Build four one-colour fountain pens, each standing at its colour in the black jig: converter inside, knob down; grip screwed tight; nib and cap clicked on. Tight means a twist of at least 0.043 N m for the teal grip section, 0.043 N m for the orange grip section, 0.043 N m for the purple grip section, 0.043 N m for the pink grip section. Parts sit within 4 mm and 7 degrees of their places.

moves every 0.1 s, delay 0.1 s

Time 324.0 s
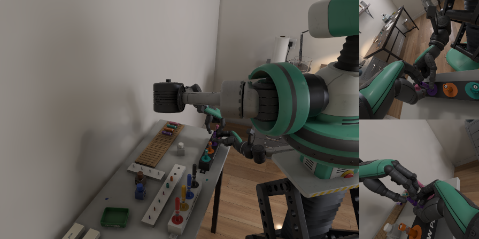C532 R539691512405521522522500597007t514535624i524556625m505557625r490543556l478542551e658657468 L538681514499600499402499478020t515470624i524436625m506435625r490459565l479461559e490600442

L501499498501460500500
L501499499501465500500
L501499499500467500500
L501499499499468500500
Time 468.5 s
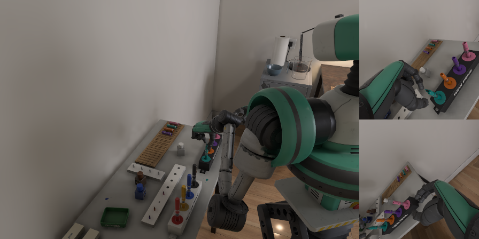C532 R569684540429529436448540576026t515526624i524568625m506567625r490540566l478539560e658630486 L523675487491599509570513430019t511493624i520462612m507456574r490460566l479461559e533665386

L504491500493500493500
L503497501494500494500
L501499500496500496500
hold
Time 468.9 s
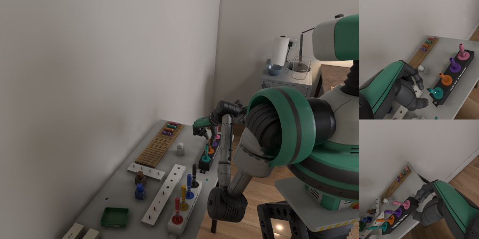C532 R569684540429529436448540576026t515526624i524568625m506567625r490540566l478539560e658630486 L525672487499600500571501429019t511493624i520462612m507456574r490460566l479461559e534666394

hold
hold
L499503500
L497506500
L496509500
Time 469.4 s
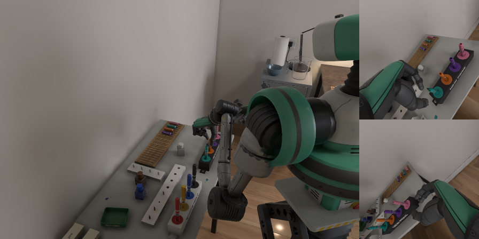C532 R569684540429529436448540576026t515526624i524568625m506567625r490540566l478539560e658630486 L525672486500600500571500429019t511493624i520462612m507456574r490460566l479461559e534666395

L496511500
L497512501502500502500
L497513501504500504500
L498514502505500506500
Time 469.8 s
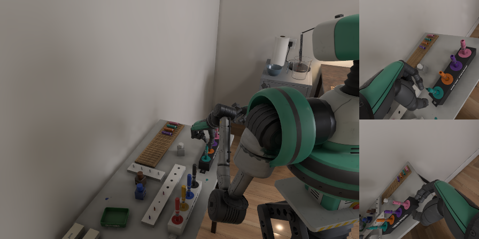C532 R569684540429529436448540576026t515526624i524568625m506567625r490540566l478539560e658630486 L523676487499600501571501430019t511493624i520462612m507456574r490460566l479461559e534666392

L498514502506500506500
L498512502506500505500
L499509501504501504500
L499505501502501503500
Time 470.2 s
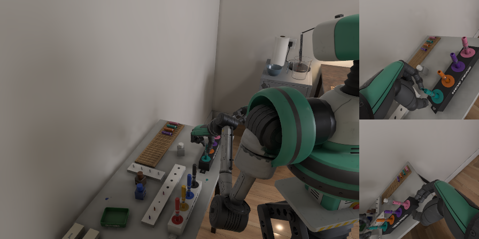C532 R569684540429529436448540576026t515526624i524568625m506567625r490540566l478539560e658630486 L522682488492599508570512430019t511493624i520462612m507456574r490460566l479461559e535666386

L500501500501500501500
L500500500
hold
L500499500
L501495499e496499501
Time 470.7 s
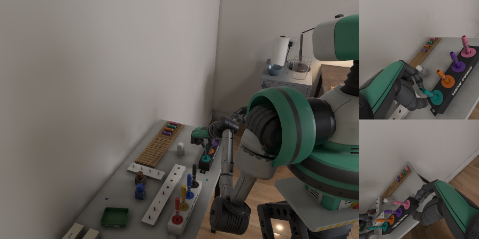C532 R569684540429529436448540576026t515526624i524568625m506567625r490540566l478539560e658630486 L522683488490599510570515430019t511493624i520462612m507456574r490460566l479461559e535666384

L502489498
L504481496
L505474495499500499500
L506476497496500496500
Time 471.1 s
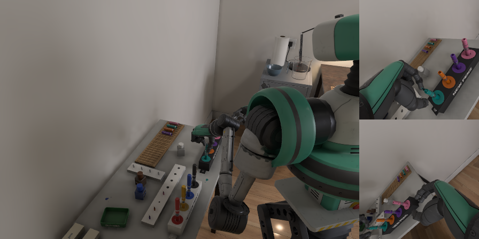C532 R569684540429529436448540576026t515526624i524568625m506567625r490540566l478539560e658630486 L523679487490599511570515430019t511493624i520462612m507456574r490460566l479461559e534665385

L505482499493500494500
L503491501493500493500
L501497501494500494500
L501500501497500496500
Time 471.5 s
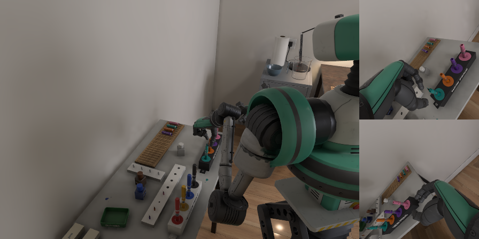C532 R569684540429529436448540576026t515526624i524568625m506567625r490540566l478539560e658630486 L525672486497600503571505429019t511493624i520462612m507456574r490460566l479461559e534666393

hold
hold
hold
L498502501
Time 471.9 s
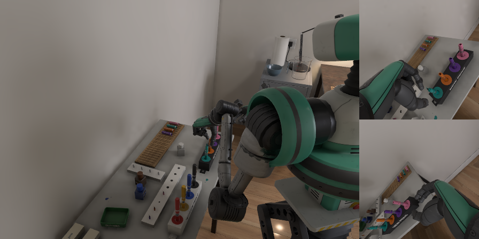C532 R569684540429529436448540576026t515526624i524568625m506567625r490540566l478539560e658630486 L525672486500600500571500429019t511493624i520462612m507456574r490460566l479461559e535666395

L497506502
L497509502499500500500
L497511502500500500500
L497512502502500502500
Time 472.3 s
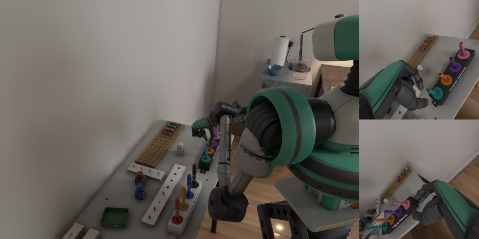C532 R569684540429529436448540576026t515526624i524568625m506567625r490540566l478539560e658630486 L524674487500600500571500429019t511493624i520462612m507456574r490460566l479461559e535666395

L498513502503500504500
L498513502505500505500
L497514502506500506500
L498512502506500506500
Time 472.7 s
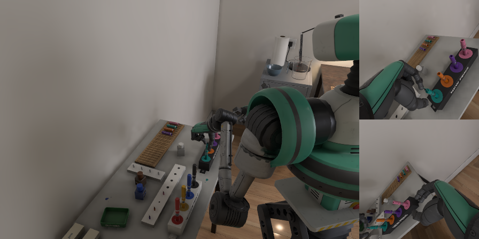C532 R569684540429529436448540576026t515526624i524568625m506567625r490540566l478539560e658630486 L523680488495600505570507429019t511493624i520462612m507456574r490460566l479461559e535666390

L499509501504500505500
L499505500
hold
L500500500
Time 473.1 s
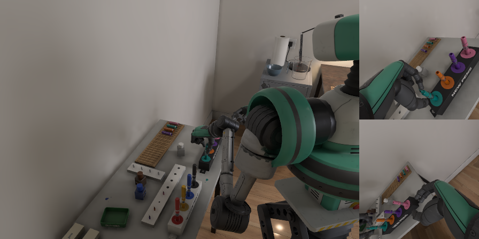C532 R569684540429529436448540576026t515526624i524568625m506567625r490540566l478539560e658630486 L522683489489599510570514430019t511493624i520462612m507456574r490460566l479461559e535666386

hold
L501499500
L501495499
L502489498
L504481496
L505475495499500499500
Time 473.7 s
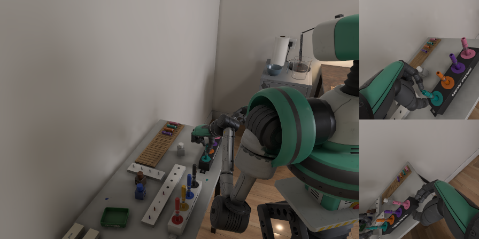C532 R569684540429529436448540576026t515526624i524568625m506567625r490540566l478539560e658630486 L522681489490599510570514430019t511493624i520462612m507456574r490460566l479461559e535666386

L505476496497500496500e497501515
L504481497494500493500
L502490498493500493500
L501496499494500494500
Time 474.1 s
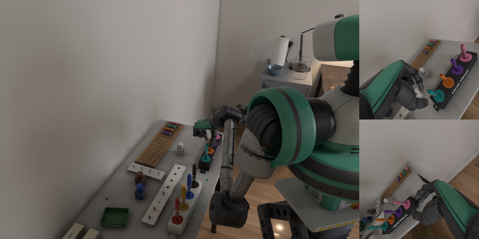C532 R569684540429529436448540576026t515526624i524568625m506567625r490540566l478539560e658630486 L525672487494600506571508430019t511493624i520462612m507456574r490460566l479461559e535666391

hold
L500500500
hold
hold
L499503501
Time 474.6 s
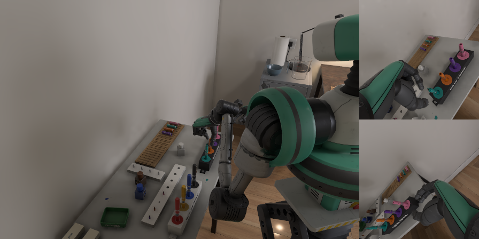C532 R569684540429529436448540576026t515526624i524568625m506567625r490540566l478539560e658630486 L525672486500600500571500429019t511493624i520462612m507456574r490460566l479461559e535667395

L498506501
L497509501499500499500
L497511501500500500500
L497513502502500502500
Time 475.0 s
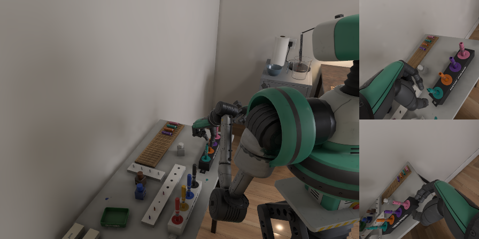C532 R569684540429529436448540576026t515526624i524568625m506567625r490540566l478539560e658630486 L524674487500600500571500429019t511493624i520462612m507456574r490460566l479461559e535667394

L498513502504500504500
L498513502505500505500
L498514502506500506500
L498512501505500505500
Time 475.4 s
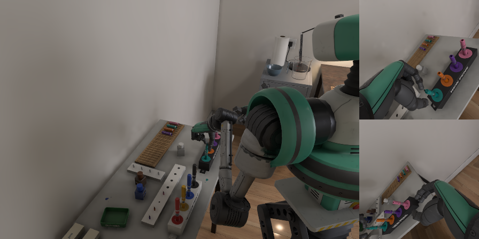C532 R569684540429529436448540576026t515526624i524568625m506567625r490540566l478539560e658630486 L523679488496600504571506429019t511493624i520462612m507456574r490460566l479461559e535667390

L499509501504500504500
L499504501
L500502500501500501500
hold
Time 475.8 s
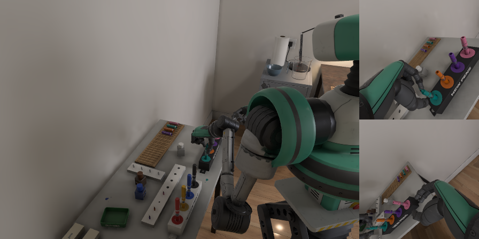C532 R569684540429529436448540576026t515526624i524568625m506567625r490540566l478539560e658630486 L522683489490599510570514430019t511493624i520462612m507456574r490460566l479461559e536666385

hold
L500495499
L501489498
L504480497
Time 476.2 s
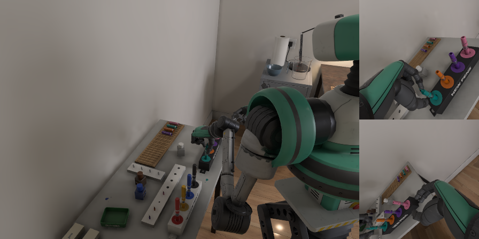C532 R569684540429529436448540576026t515526624i524568625m506567625r490540566l478539560e658630486 L522683488490599510570514430019t511493624i520462612m507456574r490460566l479461559e536666385

L505475496499500499500
L504479496496500496500
L502488499494500494500
L500497501493500493500
